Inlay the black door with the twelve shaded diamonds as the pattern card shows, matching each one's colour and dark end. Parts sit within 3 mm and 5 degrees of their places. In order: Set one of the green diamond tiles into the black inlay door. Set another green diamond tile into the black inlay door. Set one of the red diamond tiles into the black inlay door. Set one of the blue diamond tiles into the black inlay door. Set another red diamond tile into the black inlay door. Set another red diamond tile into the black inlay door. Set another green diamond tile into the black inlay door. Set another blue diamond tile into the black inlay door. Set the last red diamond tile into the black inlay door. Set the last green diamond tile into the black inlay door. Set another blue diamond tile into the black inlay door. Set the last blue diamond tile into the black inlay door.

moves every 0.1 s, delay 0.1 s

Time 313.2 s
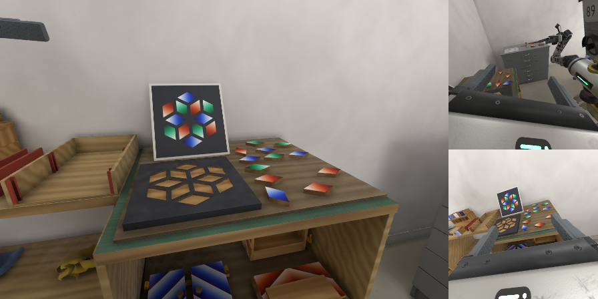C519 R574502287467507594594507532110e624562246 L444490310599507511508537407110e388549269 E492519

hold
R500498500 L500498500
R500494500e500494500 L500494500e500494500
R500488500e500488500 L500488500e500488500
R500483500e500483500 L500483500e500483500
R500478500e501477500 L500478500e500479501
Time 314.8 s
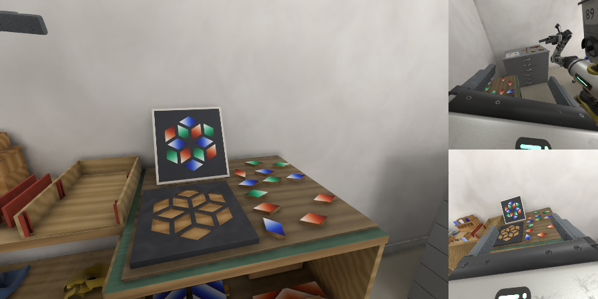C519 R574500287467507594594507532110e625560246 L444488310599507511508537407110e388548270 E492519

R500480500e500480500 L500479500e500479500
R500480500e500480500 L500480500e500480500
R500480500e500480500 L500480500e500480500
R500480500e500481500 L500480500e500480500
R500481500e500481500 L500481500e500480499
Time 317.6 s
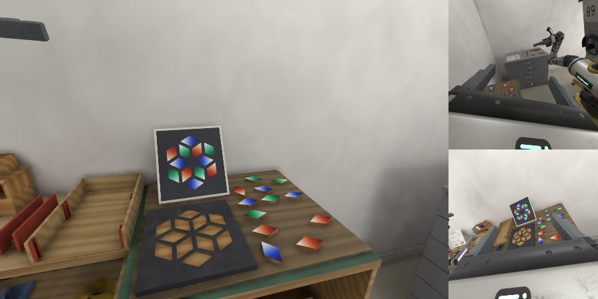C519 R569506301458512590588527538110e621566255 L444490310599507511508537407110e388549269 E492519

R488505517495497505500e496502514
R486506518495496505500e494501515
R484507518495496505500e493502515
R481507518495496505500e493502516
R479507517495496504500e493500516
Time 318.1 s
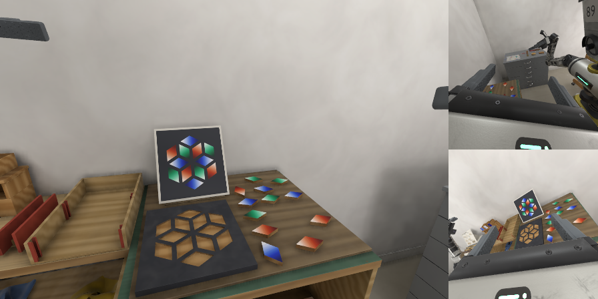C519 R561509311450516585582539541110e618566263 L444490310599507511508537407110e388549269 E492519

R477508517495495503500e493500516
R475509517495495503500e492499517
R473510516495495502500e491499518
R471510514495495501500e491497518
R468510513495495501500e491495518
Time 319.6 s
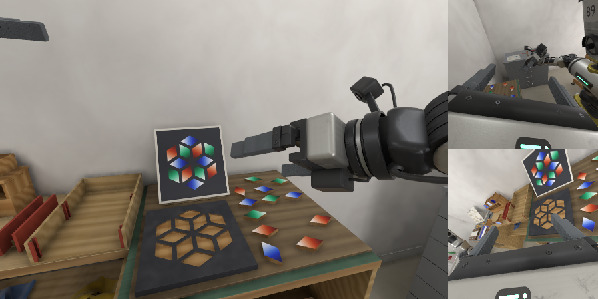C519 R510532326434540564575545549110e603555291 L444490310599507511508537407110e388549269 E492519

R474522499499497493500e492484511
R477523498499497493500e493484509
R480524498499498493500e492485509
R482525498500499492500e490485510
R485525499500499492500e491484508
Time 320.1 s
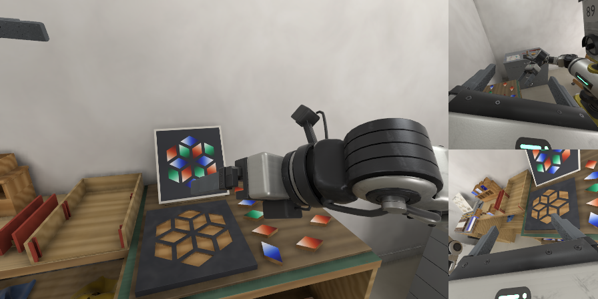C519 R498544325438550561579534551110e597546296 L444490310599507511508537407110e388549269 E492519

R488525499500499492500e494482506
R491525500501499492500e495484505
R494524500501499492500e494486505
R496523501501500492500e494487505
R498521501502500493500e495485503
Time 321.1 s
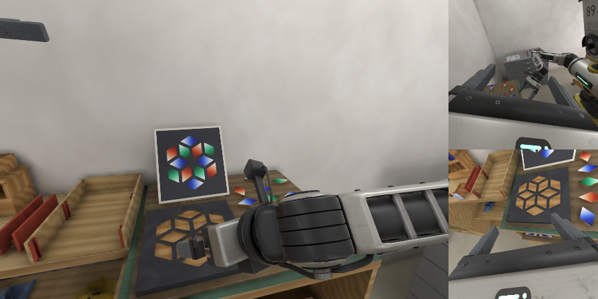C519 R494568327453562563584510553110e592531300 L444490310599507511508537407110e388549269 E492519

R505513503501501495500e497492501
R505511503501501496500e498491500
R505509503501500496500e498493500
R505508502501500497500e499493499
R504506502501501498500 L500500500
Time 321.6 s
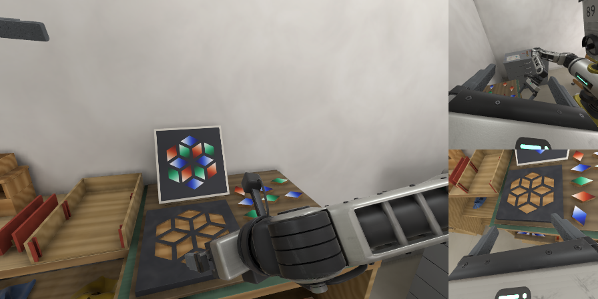C519 R497574329459564565585502552110e590527300 L444490310599507511508537407110e388550269 E492519

R503505501501501498500
R502502501
hold
hold
hold
B500500498
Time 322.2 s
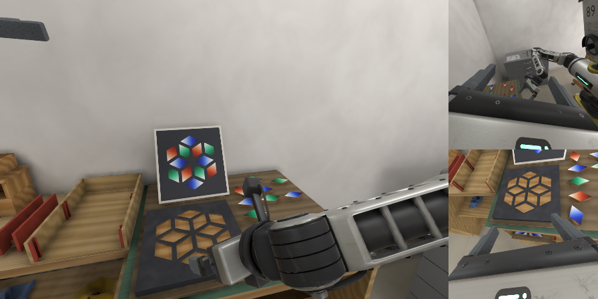C519 R498575329460564566586500551110e590526300 L444490310599507511508537407110e388549269 E492519

B500500492
B500500482
B500500472
R501501501 B500500462
L501500500 B500500454
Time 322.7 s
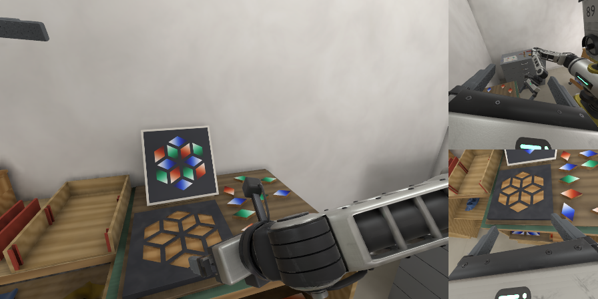C519 R498575329460564566586500551110e590527300 L444490310599507511508537407110e388549269 E492519

R501500500 B500500446
L501500501 B500500438
B500500432
R501500500 L501500500 B500500428
B500500424
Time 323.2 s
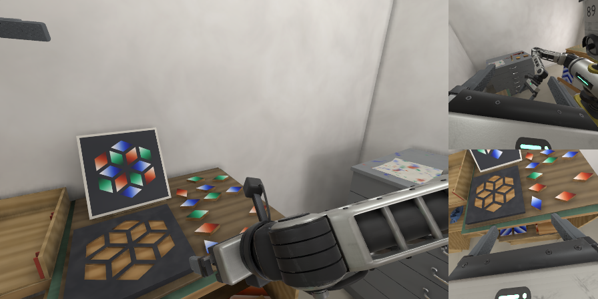C519 R498575329460564566586500551110e591527300 L444490310599507511508537407110e388549269 E492519

B500500421
B500500420
B500500420
L500500500 B500500421
B500500424
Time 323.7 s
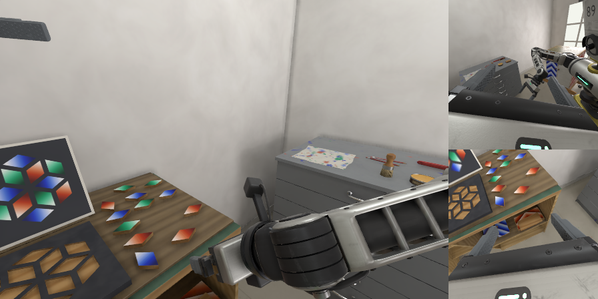C519 R498575329460564566586500551110e591527300 L444490310599507511508537407110e388549269 E492519

B500500428
B500500433
B500500439
B500500447
B500500455
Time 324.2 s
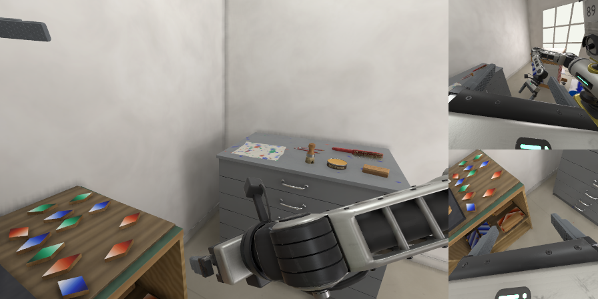C519 R498575329460564566586500552110e591527300 L444490310599507511508537407110e388549269 E492519

R499500500 B500500463
L499500499 B500500472
R499500500 B500500483
L498500499 B500500493
R499500500 B505500499
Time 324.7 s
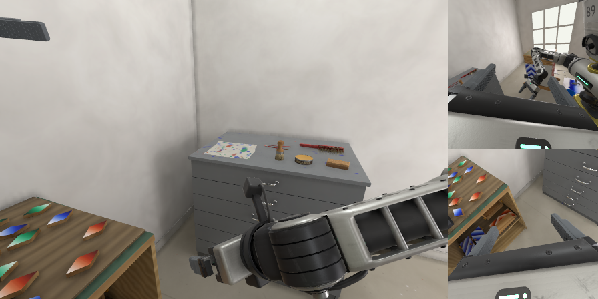C519 R498575329460564566586500552110e590527300 L444490310599507511508537407110e388549269 E492519

B515500500
B527500500
B539500500
B548500500
B555500500
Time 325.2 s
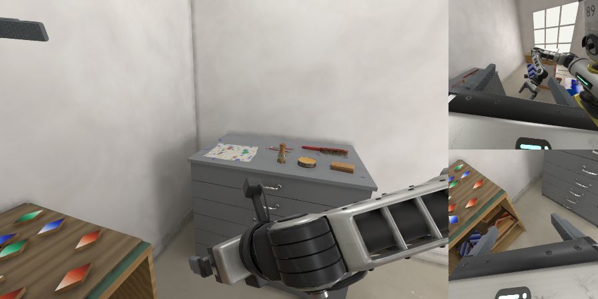C519 R498575329460564566586500551110e590527300 L444490310599507511508537407110e388549269 E492519

B560500501
B564500501
L500500501 B566500500
B565500500
B561500501
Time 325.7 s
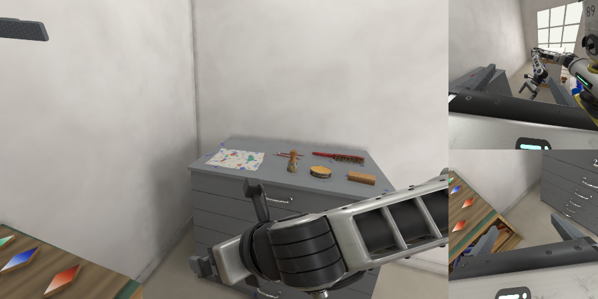C519 R498575329460564566586500551110e590527300 L444490310599507511508537407110e388549269 E492519

B556500501
B549500500
B540500500
B530500500
B519500500
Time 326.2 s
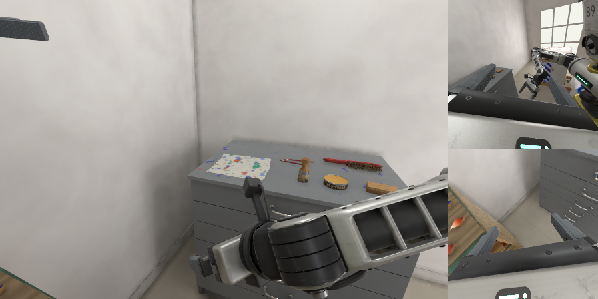C519 R498575329460564566586500551110e590527300 L444490310599507511508536407110e388549269 E492519

hold
B501500504
B499500510
B500500517
B500500523
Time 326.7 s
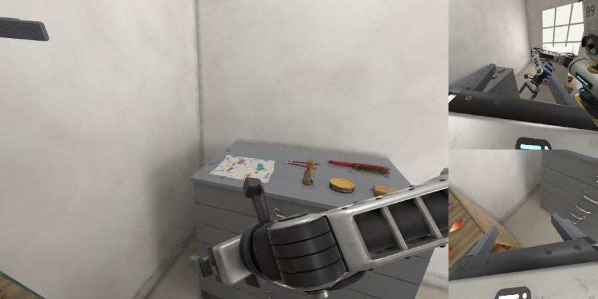C519 R498575329460564566586500551110e590527300 L444490310599507511508537407110e388549269 E492519

R499500500 B501500530
Re498495500 B501500536
R499500500 L499500500 B501500543
B500500549
B500500554
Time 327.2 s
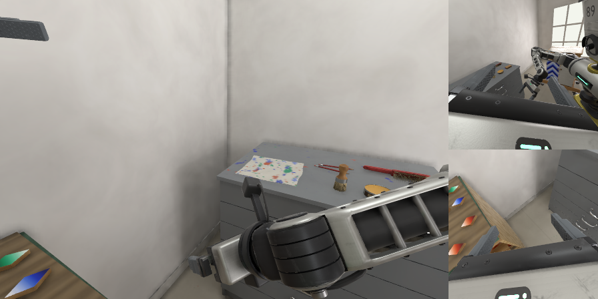C519 R498575329460564566586500552110e590525300 L444490310599507511508537407110e388549269 E492519

B500500559
R500500500500499500500 B500500564
B500500568
L499500499 B500500572
R499500500 B500500575
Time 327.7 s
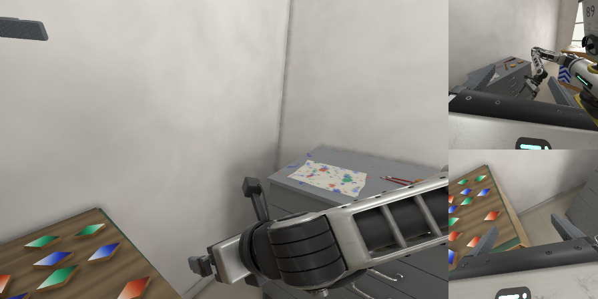C519 R498575329460564565585500552110e590525300 L444490309599507511508537407110e388549269 E492519

B500500578
B500500581
B500500583
B500500584
B500500584
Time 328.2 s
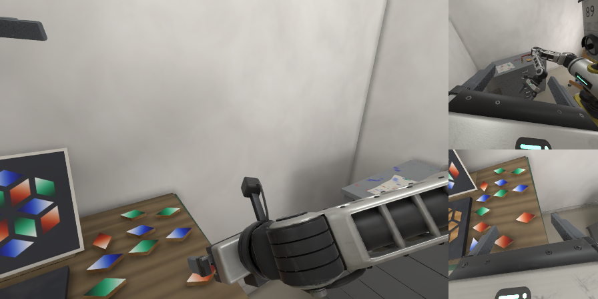C519 R497575329460564565585500552110e590525300 L444490309599507511508537407110e388549269 E492519

B500500584
B500500583
B500500582
B500500581
B500500579
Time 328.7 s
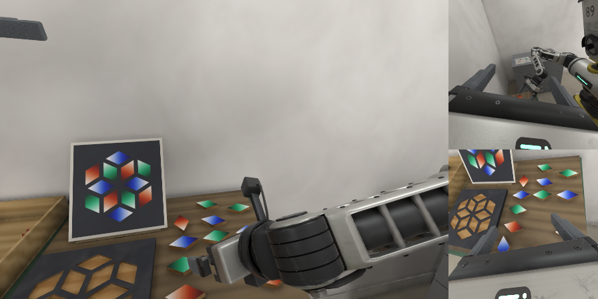C519 R497575329460564565585500552110e590525300 L444490309599507511508537407110e388549269 E492519

B500500576
B500500572
B500500569
B500500565
B500500560
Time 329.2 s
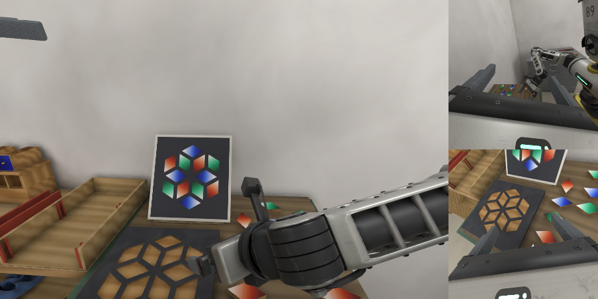C519 R497575329460564565585500552110e590525300 L444490309599507511508537407110e388549269 E492519

L501500500 B500500554
R501500500 B500500549
B500500543
B500500537
B500500531
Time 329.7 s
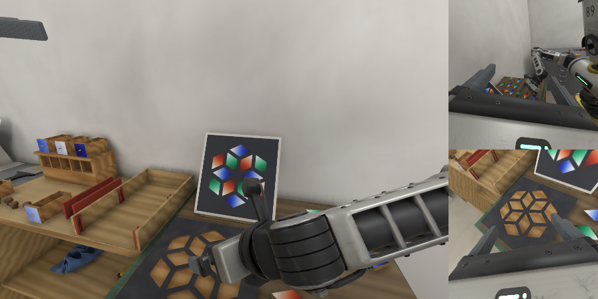C519 R498575329460564565585500552110e590525300 L444490309599507511508537407110e388549269 E492519

R501500500 B500500524
L501500501 B500500517
R501500500500501500500 B500500510
hold
hold
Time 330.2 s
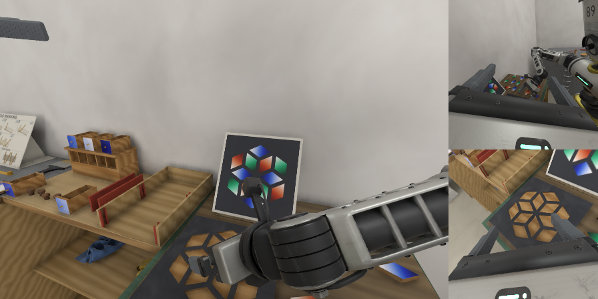C519 R498575329460564566586500551110e590525300 L444490310599507511508537407110e388549269 E492519

hold
E493510
E476535
E456564
E442584
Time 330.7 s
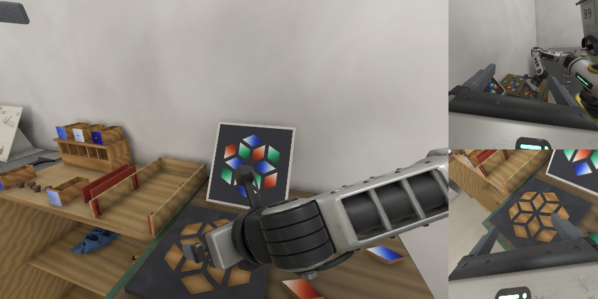C526 R490572329455564562581500558110e584523308 L437487305598507519515537408110e385546260 E487525

E442584
E458561
hold
hold
hold
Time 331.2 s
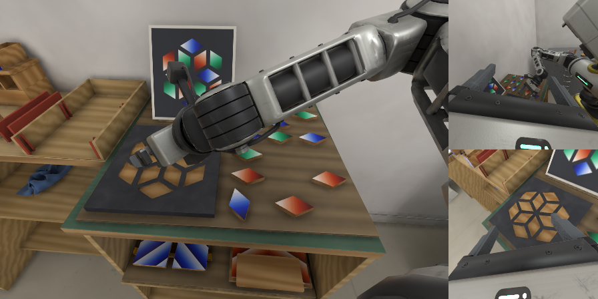C543 R468565328443564552567500574110e565516326 L422480294592507539534537413110e380540239 E475543

hold
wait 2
R508503505500500500460
R517507511500499500460
R525511516499498500464
R531514520499498499500
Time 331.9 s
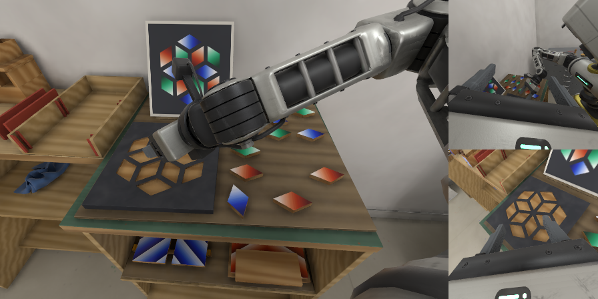C543 R473567331443564551567500575069e574519324 L422480294592507539534537414110e380540239 E475543

R536517523500498499500e545510480
R540519525500498499500e545508476
R541519526499498499500
R541520527499497499500
R540523526
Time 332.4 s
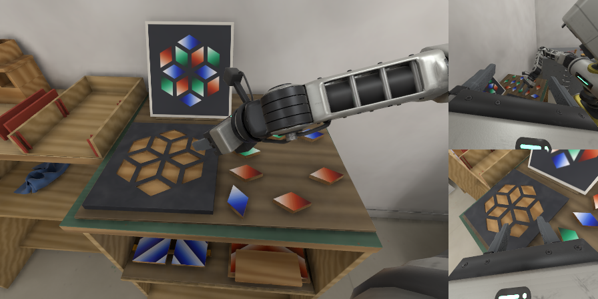C543 R496579346441566547563500578057e597525311 L422481294592507539534537414110e380540238 E475543

R539522526500498499500
R535521523500498499500
R530519519499498500500
R522518514
R516515511500499499500
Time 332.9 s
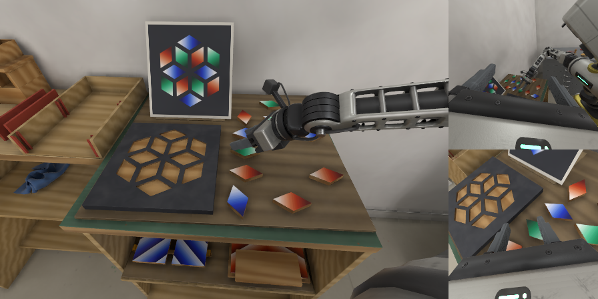C543 R512589356440566545560501580057e607529302 L422481294592507539534537414110e380540238 E475543

R509511506
R504507503
R501504500
hold
R500500500
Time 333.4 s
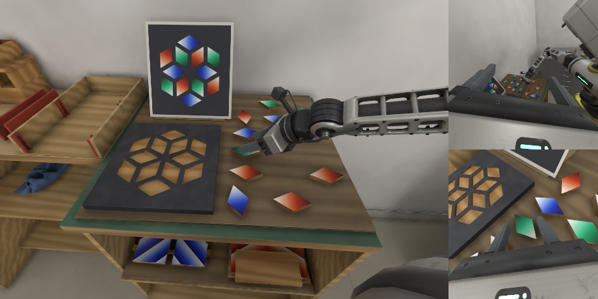C543 R515593358440567544560500580057e607529302 L422481294592507539534537414110e380540238 E475543

hold
R499501501
R496504502
R493508504
R493509504
R495510502500499500500
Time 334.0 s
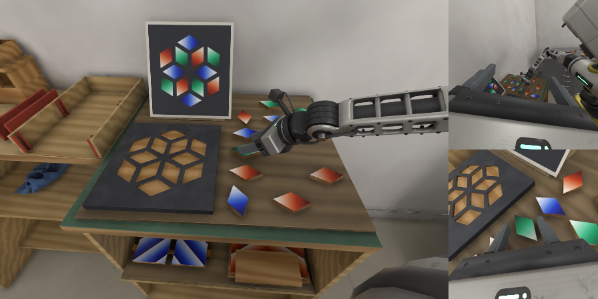C543 R514596360441567544560500580057e604530305 L422481294592507539534537414110e380540238 E475543

R498509502
R500509501
R500506500
R500504500
R500502500
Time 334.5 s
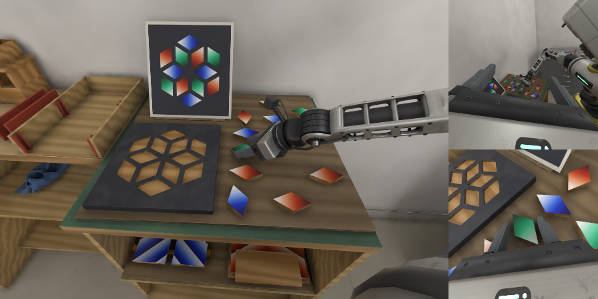C543 R513600360440567544559500581057e603531306 L422481294592507539534537414110e380540238 E475543

R500501500500500500475
hold
hold
hold
R500499500
R500492500
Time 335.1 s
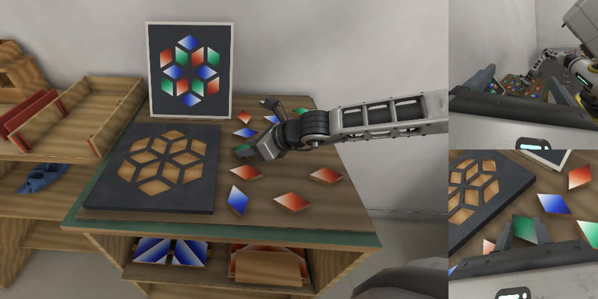C543 R513600360440567544559500581042e603531306 L422481294592507539534537414110e380540238 E475543

R500485499500501500500
R496480498500503500500
R490479496500505500500
R480480493500511500500
R470482489500517500500
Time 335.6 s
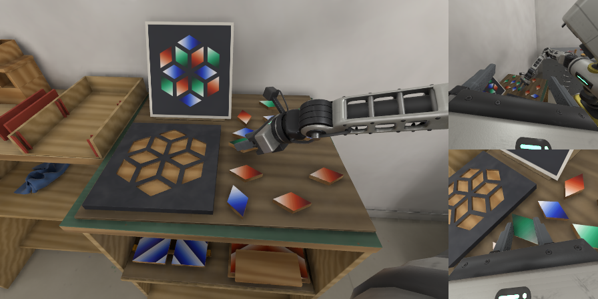C543 R510591359443567548564500577042e602530307 L422481294592507539534537414110e380540238 E475543

R462486486500522500500e462501534
R458490485500525500500e444499542
R457494484501526500500
R458498482500526500500
R459502482500526500500
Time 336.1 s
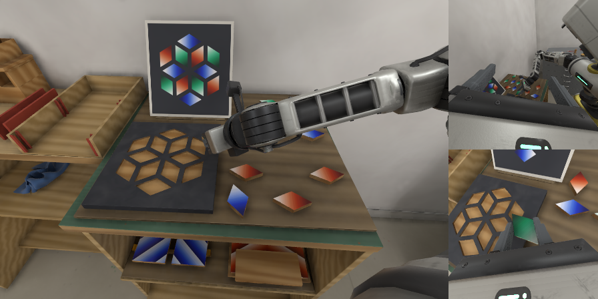C543 R488585351468567567590500543042e571531326 L422480294592507539534537413110e380539239 E475543

R459504481500526500500
R462507482500523500500e422509503
R468509484500519500500e431499495
R477509488501515500500e449493493
R484510491500510500500e463495492
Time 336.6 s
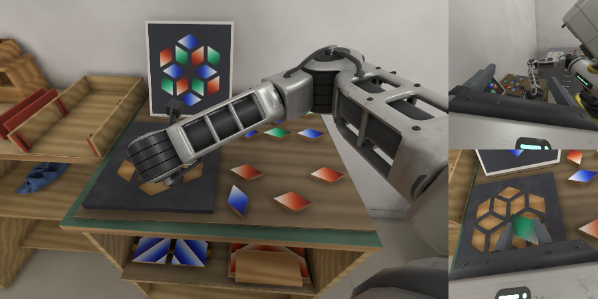C543 R469589342498567574600500503042e532534328 L422480294592507539534537414110e380540238 E475543

R491509495500505500500e480496495
R496506498500502500500e490498497
R499504500e497499499
Re500500500
hold
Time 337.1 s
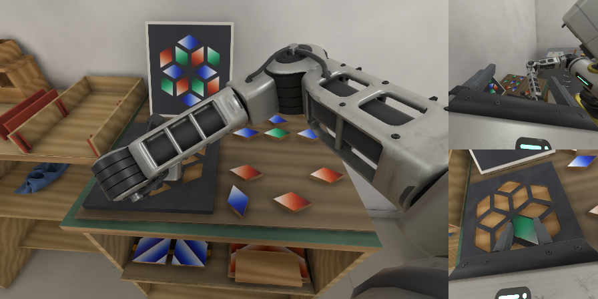C543 R465593340504567574600500495042e526534326 L422480294592507539534537414110e380540238 E475543

hold
R500502500
R500506501
R500508501
R500507500
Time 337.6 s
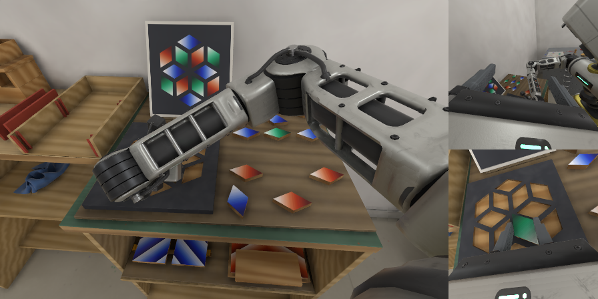C543 R465594340504567574600500495042e526534326 L422480294592507539534537414110e380540238 E475543

R499505500
R499505500
R500505500
R500505499
hold
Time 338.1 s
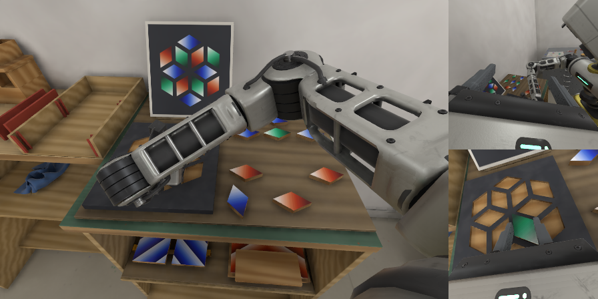C543 R465596340504566575600500495042e525536326 L422480294592507539534537414110e380540239 E475543

hold
R499501499
R499497499
R499494499 L499500500
R501494500
R501497501
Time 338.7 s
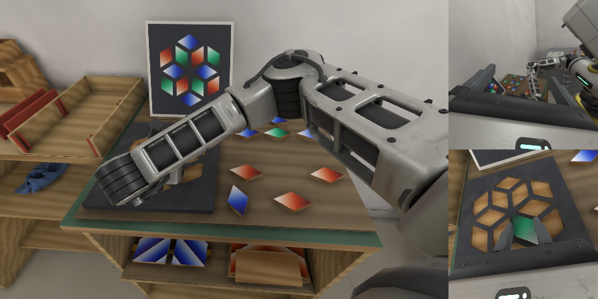C543 R465595340504567574600500495042e526535326 L422480294592507539534537414110e380540238 E475543

hold
hold
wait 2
R500501500
R500503500
R501504499
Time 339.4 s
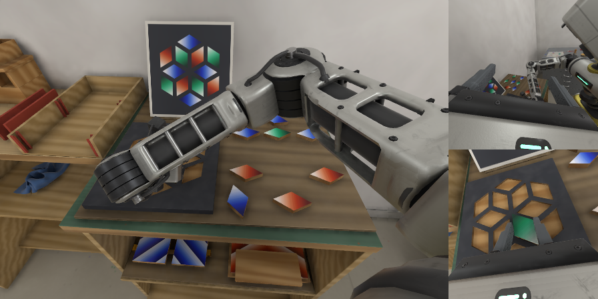C543 R465594340504567574600500495042e526535326 L422480294592507539534537414110e380540238 E475543

R500505499
R500505500
R500505500
R500504500
hold
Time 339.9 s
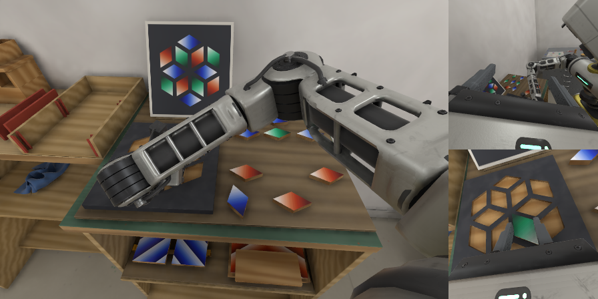C543 R465597340504567574600500495042e526536326 L422480294592507539534537414110e380540238 E475543

hold
R500501500500500500510
R500501500500500500504
R500499500
R500493500
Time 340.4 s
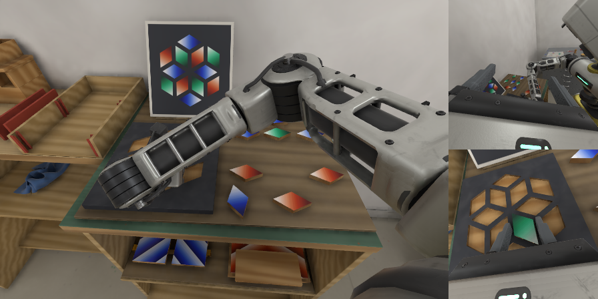C543 R465597340504567574600500495046e526536326 L422480294592507539534537414110e380540238 E475543

R501487501
R507484505500502500500
R515484510500505500511
R525485517500508500500e519488505 Le500501500
R534488523501511500500e524488506
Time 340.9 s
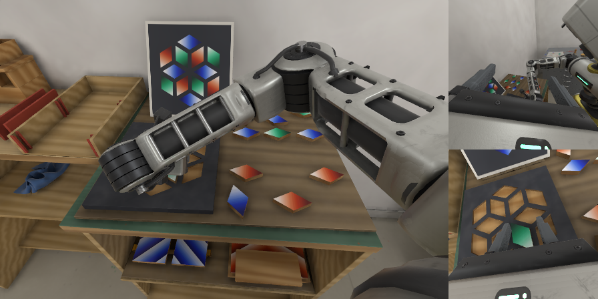C543 R471589344509567574599500488057e531531328 L422480294592507539534537414110e380540238 E475543

R541491528501513500500
R544494530501514500500
R546495531501514499500
R546496531501514499500
R546498531501515500500
